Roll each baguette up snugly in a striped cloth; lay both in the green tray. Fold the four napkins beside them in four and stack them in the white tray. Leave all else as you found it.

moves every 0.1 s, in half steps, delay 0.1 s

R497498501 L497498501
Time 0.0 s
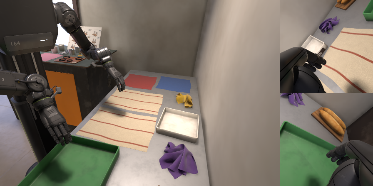C528 R428606362500600500579500439081t513490603i518589604m503590605r489590602l476588586e360527330 L466601452500600500421500561081t513510603i518411604m503410605r489410602l476412586e410568531

B503498505
B509494517
B518489533
B526484548
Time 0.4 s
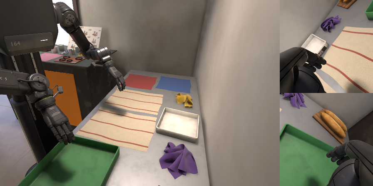C528 R432605362500600500581500441081t513490603i518589604m503590605r489590602l476588586e363527328 L467600454500600500419500559081t513510603i518411604m503410605r489410602l476412586e409568530

B532480559
B536478566
B538478569
L499500502 B537479567
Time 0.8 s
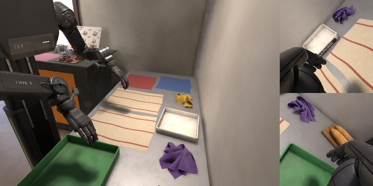C528 R454606362500600500590500457081t513490603i518589604m503590605r489590602l476588586e390527317 L471600458500600500410500543081t513510603i518411604m503410605r489410602l476412586e401568524

B533480560
R497498505 B527484549
B519488535
B509494518
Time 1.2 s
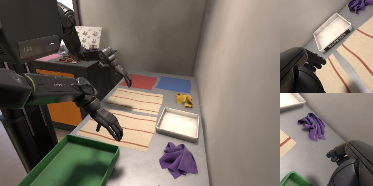C528 R474606365499600500596501472081t513490603i518589604m503590605r489590602l476588586e420527311 L475601463500600500404500528081t513510603i518411604m503410605r489410602l476412586e394568517

hold
hold
hold
hold
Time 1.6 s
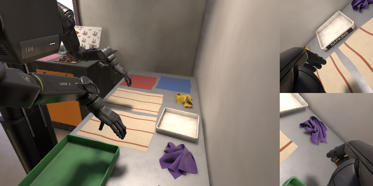C528 R475605367500600500597500474081t513490603i518589604m503590605r489590602l476588586e425527310 L474600465500600500403500526081t513510603i518411604m503410605r489410602l476412586e393568515

hold
hold
hold
hold
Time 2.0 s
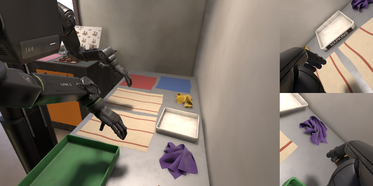C528 R476606367499600500597501474081t513490603i518589604m503590605r489590602l476588586e425527311 L475601464500600500403500526081t513510603i518411604m503410605r489410602l476412586e393568515

hold
hold
R500498500e499506497 L498498499e508514502
Re499510495 Le513524505
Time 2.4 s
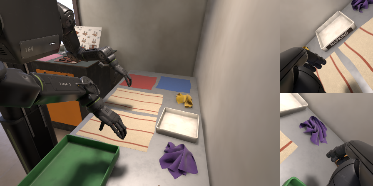C528 R476606367500600500597500474081t513490603i518589604m503590605r489590602l476588586e425527311 L475601464500600500403500526081t513510603i518411604m503410605r489410602l476412586e393568515

Re498516492 Le517534507
Re499516490 Le519538507
Re498518492 Le521542508
Re498518492 Le524542507
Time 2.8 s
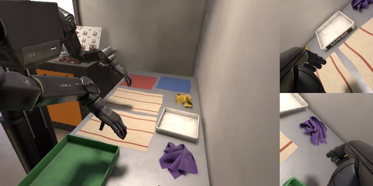C528 R476606367500600500597500474081t513490603i518589604m503590605r489590602l476588586e425530309 L475601464500600500403500526081t513510603i518411604m503410605r489410602l476412586e395573516

Re498518492 Le522538506
R498500499e497516494 L500500500e520532505
Re498512496 Le516522505
hold
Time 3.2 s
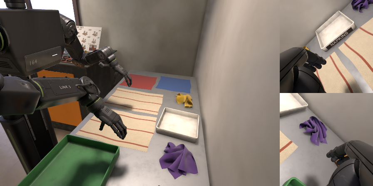C528 R476606367500600500597500474081t513490603i518589604m503590605r489590602l476588586e425533308 L475601464500600500403500526081t513510603i518411604m503410605r489410602l476412586e398579517

hold
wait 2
R501502494500502500500t500505501i500495501m500495500r500495500l500497502
R507504483
R517506468498506499500t500504501i500494501m500495500r500495500l500497502
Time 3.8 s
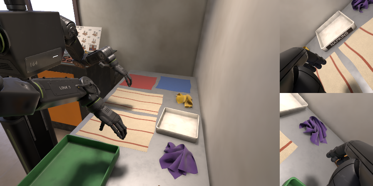C528 R476606366500600500597500474081t513491604i518587605m503588605r489588602l476587586e425534308 L475601464500600500403500526081t513510603i518411604m503410605r489410602l476412586e399581518

R523510453499510497500t500504500i500496500m500495500r500495500l500496502
R533514436499514497500t500512502i500495501m500498500
R541518422499516497500t500502500i500499500m500498500r500499500l500499500
R550520411498518496500t500508501i500496500m500497500r500499500l500499500e486502489
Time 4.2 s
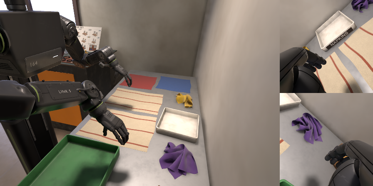C528 R480608360500600500595500469070t513499605i518580606m503582605r490581602l476582589e422534306 L475601464500600500403500526081t513510603i518411604m503410605r489410602l476412586e399581518

R554520404498518496500t501519500i500490501m500493500e489500491
R556520401497520494500t500502500i500499500m500499500e491500492
R554520400497520494500t500490498i500505499m500502500l501499501
R554520400497520494500
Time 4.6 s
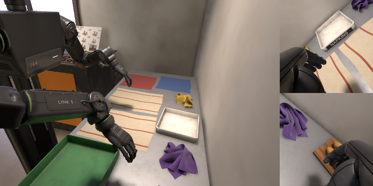C528 R489611344502600499592498460051t513512606i518574607m503577605r490581602l476581589e420534304 L475601464500600500403500526081t513510603i518411604m503410605r489410602l476412586e399581518

R555522403498520496500t500492499
R555522403498520496500l500501500
R555522403498520496500e514514515
R554520404497520494500e523514520
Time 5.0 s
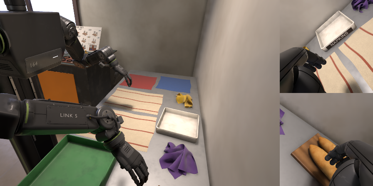C528 R499615328503600497586496449070t513498604i518580605m503581605r490581602l477581590e420536305 L475601464500600500403500526081t513510603i518411604m503410605r489410602l476412586e399581518

R551518409497518494500
R544516421497516494500
R537512434498514496500
R527508451498510496500
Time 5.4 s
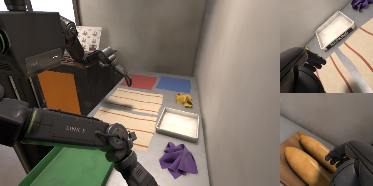C528 R508619312505600496580493441070t513498604i518580605m503581605r490581602l477581589e424538308 L475601464500600500403500526081t513510603i518411604m503410605r489410602l476412586e399581518

R519506467499508497500
R510504483
R503502490498502499500
R499498497
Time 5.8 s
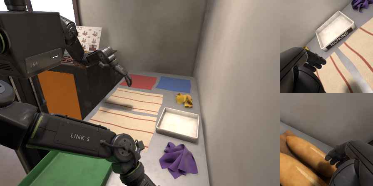C528 R512620305506600495577492437070t513498604i518580605m503581605r490581602l477581589e426541310 L475601464500600500403500526081t513510603i518411604m503410605r489410602l476412586e399581518

hold
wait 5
R497498501
hold
hold
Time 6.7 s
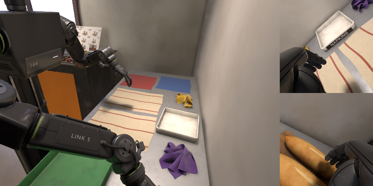C528 R512620305506600494577491437070t513498604i518580605m503581605r490581602l477581589e426541311 L475601464500600500403500526081t513510603i518411604m503410605r489410602l476412586e399581518

R497504501t500503500i500498500m500499500r500498500l500499501
R497512501t500512501i500493501m500497500
R496526502t500503500i500498500m500499500
R496536502t500499500m500499500
R496544502
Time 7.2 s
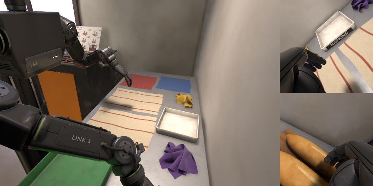C528 R512623305506600494577491437061t513504605i518576606m503579605r490579602l477579590e426542311 L475601464500600500403500526081t513510603i518411604m503410605r489410602l476412586e399581518

R496546502i500501500
R496544502
R497540501
R496536500e510522522
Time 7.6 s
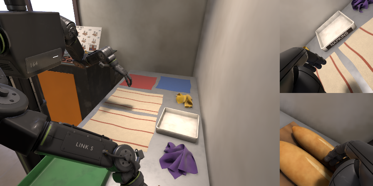C528 R512631305506600494577492437065t513501605i518578605m503579605r490579602l477579590e427547314 L475601464500600500403500526081t513510603i518411604m503410605r489410602l476412586e399581518

R497530501
R497522501
R497516501
hold
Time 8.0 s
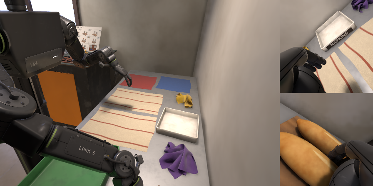C528 R511636305506600494577492437065t513501605i518578605m503579605r490579602l477579590e428550317 L475601464500600500403500526081t513510603i518411604m503410605r489410602l476412586e399581518

hold
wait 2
Rt500503500i500495500m500495500r500495500l500490502
hold
Rt500503500i500495500m500495500r500495500
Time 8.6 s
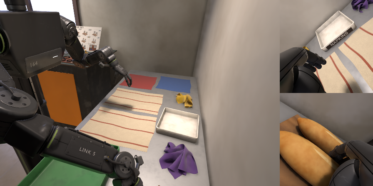C528 R511637305506600494577491437063t513502605i518577605m503577605r490578602l477577591e429551318 L475601464500600500403500526081t513510603i518411604m503410605r489410602l476412586e399581518

Rt500503500i500495500m500495500r500495500l500495500
Rt500503500i500495500m500495500r500495500l500496500
Rt500503500i500495500m500495500r500495500l500496500
Rt500498500i500501500m500495500r500495500l500496500
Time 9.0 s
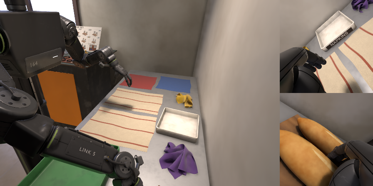C528 R511637305506600494577491437053t513505605i518571605m503571605r490571602l477567592e429551318 L475601464500600500403500526081t513510603i518411604m503410605r489410602l476412586e399581518

Rt500499500i500499500m500499500r500495500l500499500
Rt500506500i500497500l500501500
Rt500513500i500494500l500501500
Rt500515499i500493499m500497499
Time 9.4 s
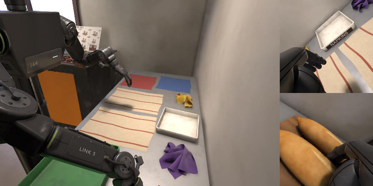C528 R511637305506600494577491437053t513504605i518569605m503568605r490566602l477565592e429551318 L475601464500600500403500526081t513510603i518411604m503410605r489410602l476412586e399581518

Rr500497499
Rt500513499i500491499m500495499l500498500
hold
Rt499513499
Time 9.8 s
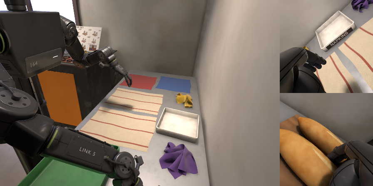C528 R511637305506600494577491437049t514507605i518568605m503568605r489566602l477565592e429551318 L475601464500600500403500526081t513510603i518411604m503410605r489410602l476412586e399581518

hold
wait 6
R497492501
R497484501
R497472501
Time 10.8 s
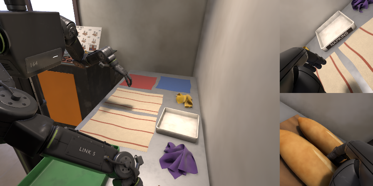C528 R511636305506600494577491437048t513507605i518568605m503567605r489566602l477565592e429551318 L475601464500600500403500526081t513510603i518411604m503410605r489410602l476412586e399581518

R496460502
R494446506
R491440511
R487440522500498500500e485458470
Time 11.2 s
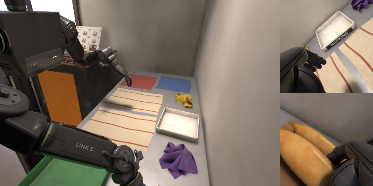C528 R511630306507600494577491437048t513507605i518568605m503567605r489566602l477565592e427547315 L475601464500600500403500526081t513510603i518411604m503410605r489410602l476412586e399581518

R482446538500496500500e487462474
R475458557500492500500e487468478
R470472575502490501500e490482485
R464484593502490501500e495490492 L497498501
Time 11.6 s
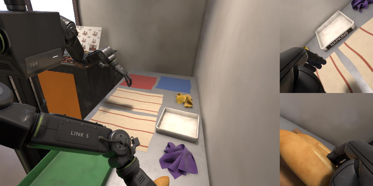C528 R508622313507600494578491439048t513507605i518568605m503567605r489566602l477565592e425541310 L475601464500600500403500526081t513510603i518411604m503410605r489410602l476412586e399581518

R461492602502488501500e501494498
R458496610500488500500
R457498612500488500500
R457498612502488501500
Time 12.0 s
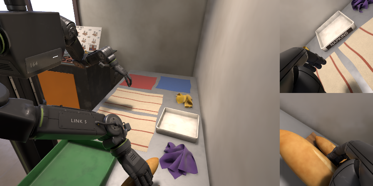C528 R502620329507600495582491444048t513507605i518568605m503567605r489566602l477565592e424540309 L475601464500600500403500526081t513510603i518411604m503410605r489410602l476412586e399581518

R457498612502486501500
R457498612502486501500e521510524
R457498612500486500500e527510530
R457500612500488500500e530512536
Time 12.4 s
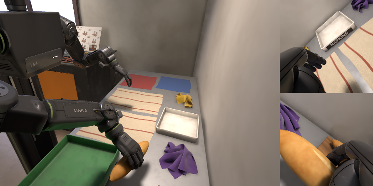C528 R495620348508600496586491450048t513507605i518568605m503567605r489566602l477565592e426542311 L475601464500600500403500526081t513510603i518411604m503410605r489410602l476412586e399581518

R457500609500488500500e530516539
R457498609502488501500e530520543
R457498609502488501500e531520546
R458496610502486501500e539508556
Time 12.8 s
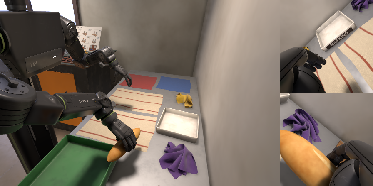C528 R488620366508600496589491456048t513507605i518568605m503567605r489566602l477565592e431544317 L475601464500600500403500526081t513510603i518411604m503410605r489410602l476412586e399581518

R457498612500486500500e553488571
R458498610500486500500e563468586
R457498609500488500500e561466594
R458496607500488500500e557460603
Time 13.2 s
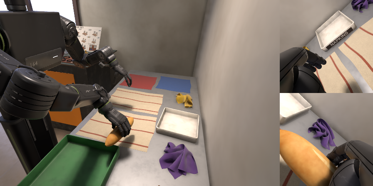C528 R482620385508600497593491463048t513507605i518568605m503567605r489566602l477565592e439543328 L475601464500600500403500526081t513510603i518411604m503410605r489410602l476412586e399581518

R458496607499488502500e551462611
R457500605499488502500e543464616
R459504601500488500500e532472614
R464514593500490500500e520490607
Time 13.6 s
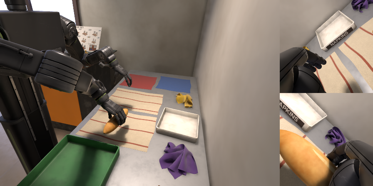C528 R475620403508600497595491470048t513507605i518568605m503567605r489566602l477565592e448537346 L475601465500600500403500526081t513510603i518411604m503410605r489410602l476412586e399581518

R467522583502492501500e510506594
R473534570e501524577
R475540557
R481542544500498500500
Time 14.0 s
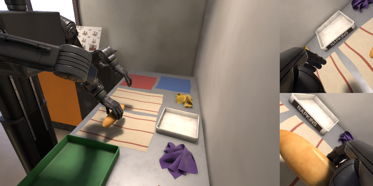C528 R470625417508600498596492474048t513507605i518568605m503567605r489566602l477565592e450537362 L475601465500600500403500526081t513510603i518411604m503410605r489410602l476412586e399581518

R485538533
R489530523
R491522516
hold
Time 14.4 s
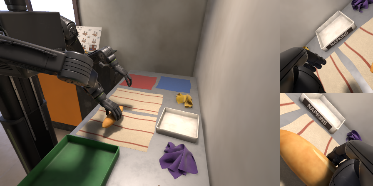C528 R468631423508600497596491474048t513507605i518568605m503567605r489566602l477565592e449544369 L475601465500600500403500526081t513510603i518411604m503410605r489410602l476412586e399581518

hold
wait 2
Rt498513499m500497500
hold
R497500498
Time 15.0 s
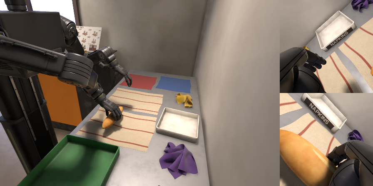C528 R467632424508600497596491475048t513507605i518568605m503567605r489566602l477565592e448545370 L475601464500600500403500526081t513510603i518411604m503410605r489410602l476412586e399581518

hold
hold
hold
R499500497e498508492
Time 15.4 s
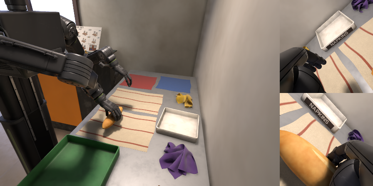C528 R467632423508600497596491474048t512507605i518568605m503567605r489566602l477565592e448545370 L475601465500600500403500526081t513510603i518411604m503410605r489410602l476412586e399581518

R498504496500498500500e496514491
R499512495500496500500e494520487
R500520493501494498500e493522484
R500524493501492498500t500513499i499493499r501498500e492526486
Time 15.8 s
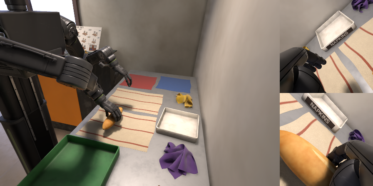C528 R467634423508600497597492476048t512507605i518567605m503567605r489566602l477565592e448547369 L475601465500600500403500526081t513510603i518411604m503410605r489410602l476412586e399581518

R500526493501492498500e490528485
R500520493e490526485
R499514495500496500500e490522485
hold
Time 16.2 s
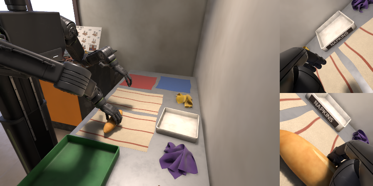C528 R468638422509600498597491480048t513507604i517568605m503567605r490566602l477565592e446552367 L475601464500600500403500526081t513510603i518411604m503410605r489410602l476412586e399581518

hold
R498500499
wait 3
Rt500507500i500496500m500498500r500499500
Rt500499500i500499500m500499500r500499500
Ri500501500m500501500r500501500l500501500
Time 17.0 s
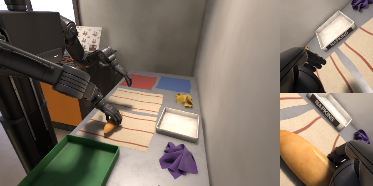C528 R468638422509600498598491480049t513506605i517568605m503567605r490566602l477565592e445553365 L475601464500600500403500526081t513510603i518411604m503410605r489410602l476412586e399581518

Rt500499500i500502500m500502500r500502500l500502500
Rt500499500i500503500m500503500r500503500l500503500
Rt500498500i500503500m500503500r500503500l500504500
Rt500493500i500509500m500510500r500511500l500511499
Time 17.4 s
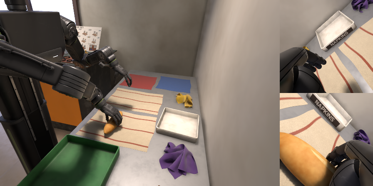C528 R468638422509600498598491480054t513503604i517571605m503570605r490568602l477567592e445553365 L475601464500600500403500526081t513510603i518411604m503410605r489410602l476412586e399581518

Rt500492500i500510500m500511500r500512500l500513497
hold
Rt500499500r500504500l500505498
Rt500502500
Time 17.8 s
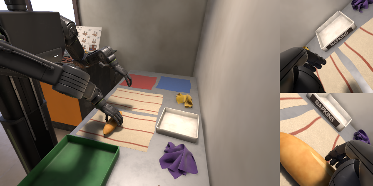C528 R468638422509600498598491480073t513495604i517581605m503581605r490580602l477580589e445553365 L475601465500600500403500526081t513510603i518411604m503410605r489410602l476412586e399581518

hold
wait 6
R498490499
R498478499e503496488
R498458499e511474490
